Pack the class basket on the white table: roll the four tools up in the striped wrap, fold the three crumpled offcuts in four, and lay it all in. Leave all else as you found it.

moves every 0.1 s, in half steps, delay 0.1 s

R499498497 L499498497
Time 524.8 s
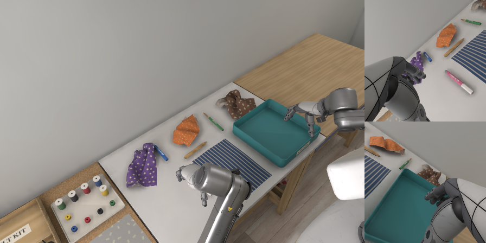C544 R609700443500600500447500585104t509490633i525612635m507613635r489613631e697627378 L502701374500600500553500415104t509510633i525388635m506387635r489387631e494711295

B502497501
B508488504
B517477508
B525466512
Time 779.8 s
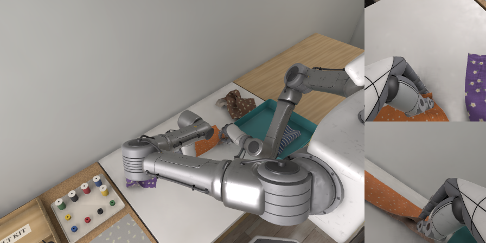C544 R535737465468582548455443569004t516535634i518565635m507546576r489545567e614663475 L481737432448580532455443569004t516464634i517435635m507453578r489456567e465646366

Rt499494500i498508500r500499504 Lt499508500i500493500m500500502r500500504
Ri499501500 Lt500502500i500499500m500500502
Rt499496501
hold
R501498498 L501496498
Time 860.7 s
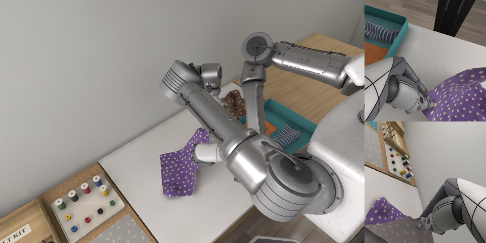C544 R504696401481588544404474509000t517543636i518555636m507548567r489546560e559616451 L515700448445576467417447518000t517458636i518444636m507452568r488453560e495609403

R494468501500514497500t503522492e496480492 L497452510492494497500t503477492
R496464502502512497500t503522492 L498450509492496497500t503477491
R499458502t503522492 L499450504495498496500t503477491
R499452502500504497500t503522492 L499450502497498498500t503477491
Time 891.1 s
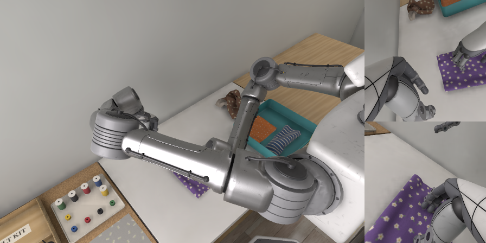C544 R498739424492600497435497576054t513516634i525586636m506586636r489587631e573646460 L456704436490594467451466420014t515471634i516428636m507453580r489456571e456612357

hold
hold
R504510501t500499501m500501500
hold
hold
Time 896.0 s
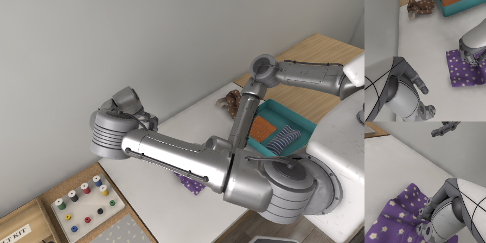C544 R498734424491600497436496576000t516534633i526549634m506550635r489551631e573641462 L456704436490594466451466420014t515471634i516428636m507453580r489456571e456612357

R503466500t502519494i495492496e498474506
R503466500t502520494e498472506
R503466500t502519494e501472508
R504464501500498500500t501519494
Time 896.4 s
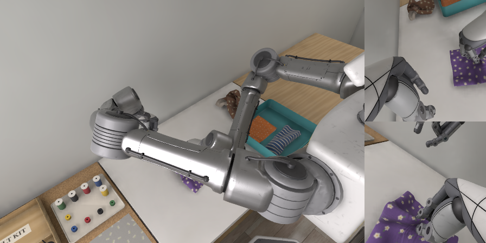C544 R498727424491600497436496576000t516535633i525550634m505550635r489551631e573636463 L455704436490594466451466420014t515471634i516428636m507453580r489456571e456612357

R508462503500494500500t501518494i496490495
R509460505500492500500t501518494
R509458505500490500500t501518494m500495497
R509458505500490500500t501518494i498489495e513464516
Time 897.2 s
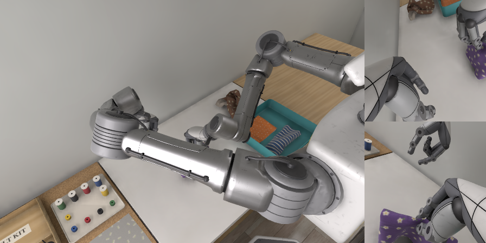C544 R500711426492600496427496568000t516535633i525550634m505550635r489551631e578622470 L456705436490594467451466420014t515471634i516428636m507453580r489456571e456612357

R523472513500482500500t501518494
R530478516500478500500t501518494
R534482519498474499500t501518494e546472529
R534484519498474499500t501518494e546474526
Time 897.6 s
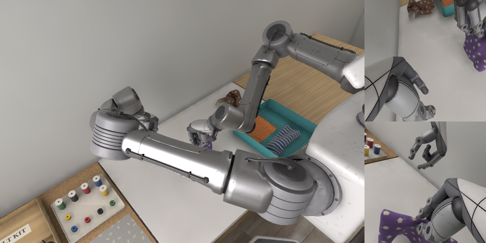C544 R505706429493600495418497557000t516535633i525550634m505550635r489551631e587616476 L456704436490594467451466420014t515471634i516428636m507453580r489456571e456612357

R534484519498474499500t501518494e547476524
R535486517498474499500t501518494e548480523
R534486519500474500500t501518494e550474524
R534484519500474500500t501518494e548474520
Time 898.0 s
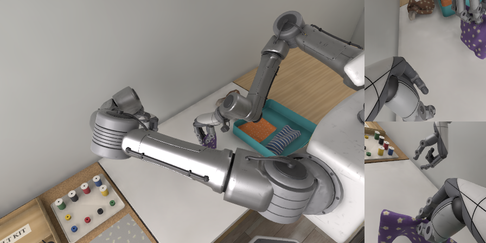C544 R512703433495600493408498540000t516535633i525550634m505550635r489551631e597610481 L456705436490594466451466420014t515471634i516428636m507453580r489456571e456612357

R534484519498474499500t501518494
R536484519498474499500t501518494
R535484520498474499500t501518494
R534484519500474497500t501518494
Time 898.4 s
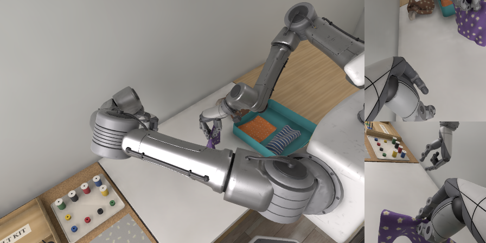C544 R519700437496600492402498521000t516535633i525550634m505550635r489551631e607605484 L456704436490594466451466420014t515471634i516428636m507453580r489456571e456612357

R532484518500474497500t501518494
R534484519498474499500t501518494
R534484519498474499500t501518494
R535484517498474499500t501518494
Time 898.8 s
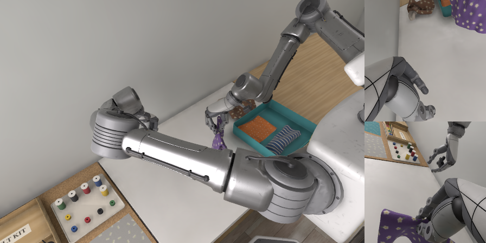C544 R526697441499600492400499502000t516535633i525550634m505550635r489551631e616598486 L456704436490594466451466420014t515471634i516428636m507453580r489456571e456612357

R536486519500474500500t501518494
R537488521500474500500t501518494
R540492524500474497500t501518494
R543494524500474497500t501518494
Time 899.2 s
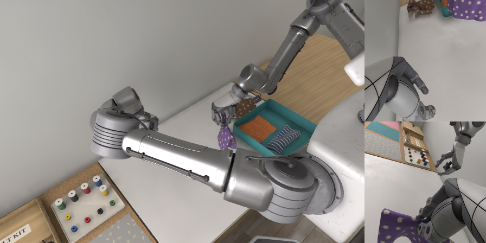C544 R533694446501600492402499483000t516535633i525550634m505550635r489551631e622591485 L456704436490594466451466420014t515471634i516428636m507453580r489456571e456612357

R546496526500474500500t501518494
R546496526500474500500t501518494
R547496527498474499500t501517494
R549498526500472497500t501517494
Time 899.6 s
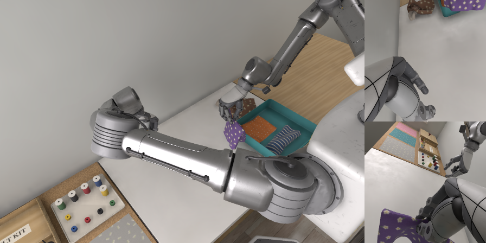C544 R542693451502600492407499464000t516535633i525550634m505550635r489551631e628585484 L456704436490594466451466420014t515471634i516428636m507453580r489456571e456612357

R546498526501474498500t501517494
R543496526501474498500t501517494
R543498524498476499500t501517494e504488495
R538496523498478499500t501517494e508496499
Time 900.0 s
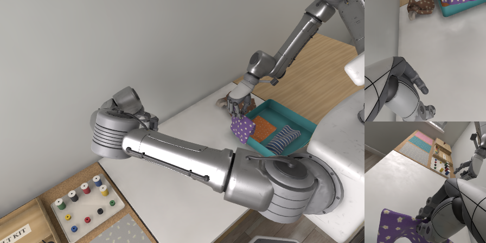C544 R553693458504600493417499445000t516535633i525550634m505550635r489551631e631581482 L456704436490594466451466420014t515471634i516428636m507453580r489456571e456612357

R530498516501484498500t501517494e507500501
R518498509501490498500t501517494e502504501
R509500502t501517494
Rt501517494
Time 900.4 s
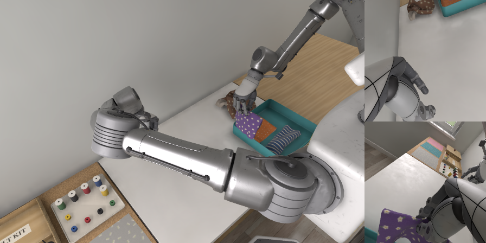C544 R557693461505600493421500438000t516535633i525550634m505550635r489551631e633581483 L456704436490594466451466420014t515471634i516428636m507453580r489456571e456612357

Rt501517494
R501498498500498500500t501517494
R501498498t501517494
R501498498500500500500t501517494
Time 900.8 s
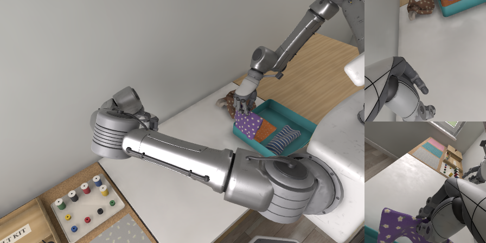C544 R557693461505600493422500438000t516535633i525550634m505550635r489551631e633581483 L456704436490594466451466420014t515471634i516428636m507453580r489456571e456612357

Rt501517494
Rt501517494
Rt501517494
R500498497t501517494
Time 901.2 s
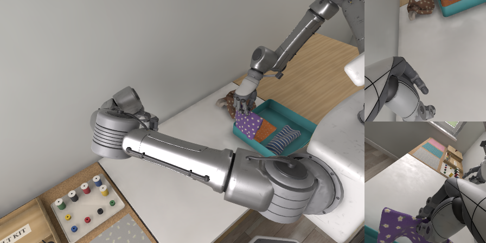C544 R557693461506600493422500438000t516535633i525550634m505550635r489551631e633581483 L456704436490594466451466420014t515471634i516428636m507453580r489456571e456612357

Rt501517494
Rt501517494
Rt501517494
Rt501517494
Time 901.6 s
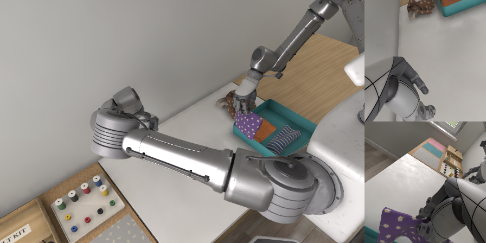C544 R557693460506600493422500438000t516535633i525550634m505550635r489551631e633581483 L456704436490594466451466420014t515471634i516428636m507453580r489456571e456612357

Rt501517494
Rt501517494
Rt501517494
Rt501517494
R503500500t501517494
R508500503t501517494
R517498511t501517494e516512505
R528498520t501517494e532516508
R539498528t501517494e543518506
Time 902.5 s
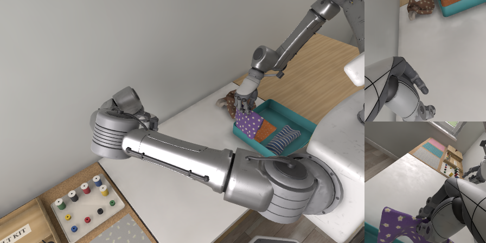C544 R561693464505600493422500438000t516535633i525550634m505550635r489551631e637582483 L456704436490594466451466420014t515471634i516428636m507453580r489456571e456612357

R545498533t501517494e549520506
R548498536t501517494e553524504
R548498536t501517494e554524502
R550500537t501517494e554530502
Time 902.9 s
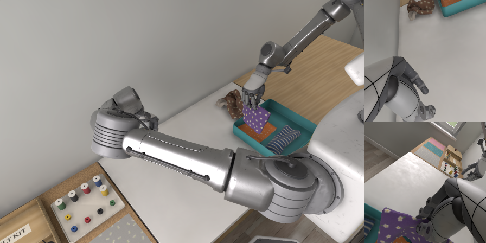C544 R570693471505600493422500438000t516535633i525550634m505550635r489551631e649586484 L456704436490594466451466420014t515471634i516428636m507453580r489456571e456612357

R548498536t501517494e551528500
R548498536t501517494e550532499
R547498534t501517494e548534497
R548498536t501517494e548530494
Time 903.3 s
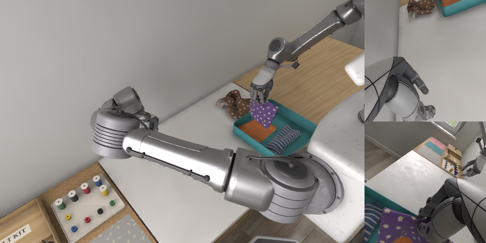C544 R580693479505600493422500438000t516535633i525550634m505550635r489551631e662592483 L456704436490594466451466420014t515471634i516428636m507453580r489456571e456612357

R547500537t501517494e542534495
R545498536t501517494e535528495
R547498534t501517494
R547498534t501517494
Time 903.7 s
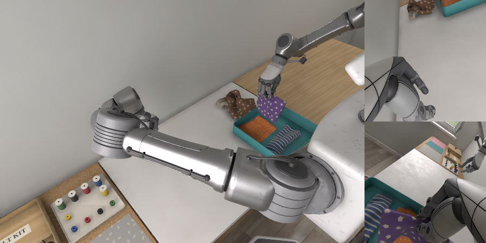C544 R590693487505600493422500438000t516535633i525550634m505550635r489551631e671597481 L456704436490594466451466420014t515471634i516428636m507453580r489456571e456612357

R548498536t501517494
R547498534t501517494
R547498534t501517494
R545498536t501517494
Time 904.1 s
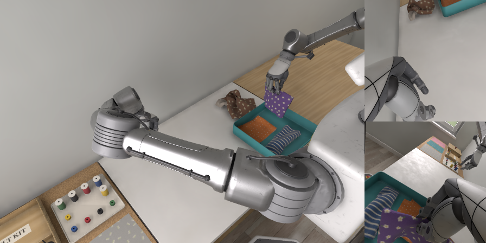C544 R601693496505600493422500438000t516535633i525550634m505550635r489551631e677598479 L456704436490594466451466420014t515471634i516428636m507453580r489456571e456612357

R547498534t501517494
R547498534t501517494
R547498534t501517494
R545500533t501517494
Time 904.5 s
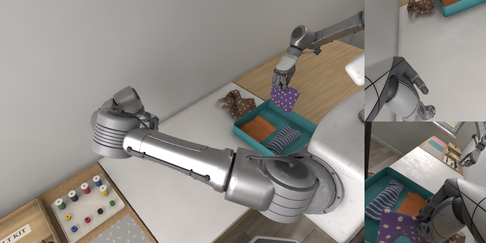C544 R610693503505600493422500438000t516535633i525550634m505550635r489551631e680599477 L456704436490594466451466420014t515471634i516428636m507453580r489456571e456612357

R542500531t501517494
R536502529t501517494e495504503
R533506523t501517494e491504505
R528508520t501517494
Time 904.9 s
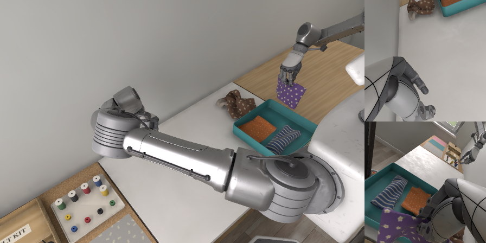C544 R618694510505600493422499438000t516535633i525550634m505550635r489551631e681600477 L456704436490594466451466420014t515471634i516428636m507453580r489456571e456612357

R528510520t501517494
R525510517t501517494
R522512515t501517494
R515516510501500498500t501517494
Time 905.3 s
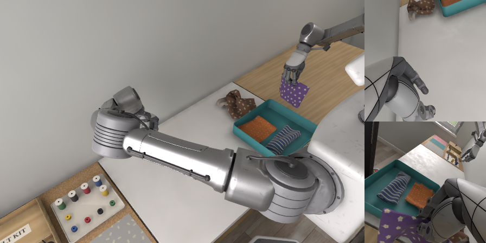C544 R624697515505600493422500438000t516535633i525550634m505550635r489551631e681602477 L456704436490594466451466420014t515471634i516428636m507453580r489456571e456612357

R508522503502500497500t501517494
R501524498t501517494
R500526497502500497500t501517494
R499520494t501517494
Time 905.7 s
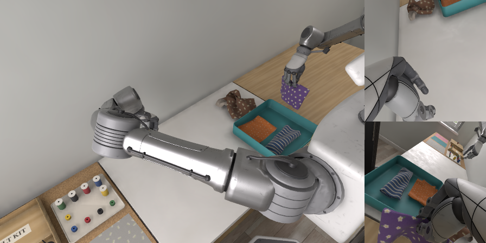C544 R625702515507600494422502438000t516535633i525550634m505550635r489551631e679605479 L456704436490594466451466420014t515471634i516428636m507453580r489456571e456612357

R499508494t501517494
R500500497503500500500t501517494
Rt501517494
Rt501517494
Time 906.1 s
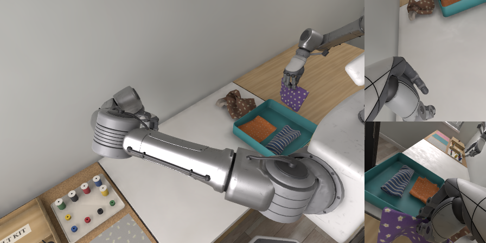C544 R625704515508600495422503438000t516535633i525550634m505550635r489551631e679605479 L456704436490594466451466420014t515471634i516428636m507453580r489456571e456612357

Rt501517494
Rt501517494
Rt501517494
R497506495t501517494
R493516492501500498500t501517494
R488520486502500497500t501517494
